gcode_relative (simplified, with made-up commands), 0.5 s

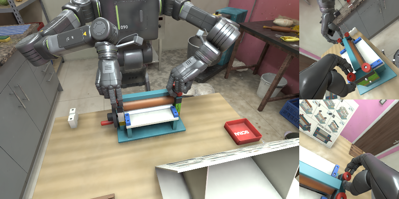R 513 -125 1059, 0 0 -100, 99 -11 0, 22, tips 15 29 124, 24 66 125, 6 66 125, -10 41 58, -22 40 53. L 518 98 1060, 0 0 -100, 0 100 0, 26, tips 15 -26 124, 24 -67 126, 6 -68 125, -10 -40 65, -22 -39 58. Base. Camera 966 -114 1429, -75 17 -64, 23 97 -1

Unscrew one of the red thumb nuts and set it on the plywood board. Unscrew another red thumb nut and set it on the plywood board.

T1 G91 G1 X-0.2 Y0.0 Z-0.8 A0.1 B0.0 C1.1 S3.2
T1 M100 (thumb) 0.9 15.3 -4.4
T1 M100 (index) -0.9 -6.3 -1.5
T1 M100 (middle) 0.0 -6.2 -1.7
T1 M100 (ring) -0.8 -0.2 4.2
T1 M100 (little) 1.0 -0.5 3.2
T2 G91 G1 X-0.5 Y0.0 Z-0.3 A0.0 B-0.2 C0.8 S18.2
T2 M100 (thumb) 0.5 -3.5 0.0
T2 M100 (index) 0.0 3.3 0.1
T2 M100 (middle) 0.0 5.2 0.0
T2 M100 (ring) 0.0 -0.1 1.3
